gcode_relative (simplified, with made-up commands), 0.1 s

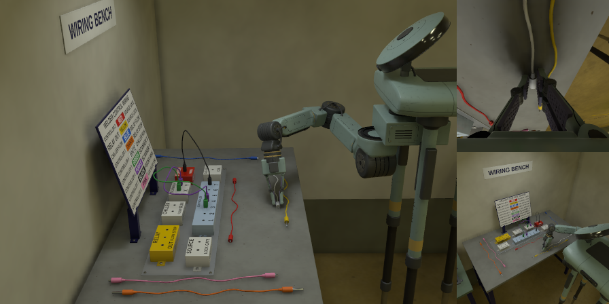R 563 5 23, -10 36 -93, -99 0 11, 14. Base. Camera 634 1673 877, 6 -93 -37, -100 -5 -3

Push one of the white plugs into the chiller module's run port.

G91 G1 X-0.8 Y0.3 Z14.1 A-1.9 B-0.4 C0.5 S0.0
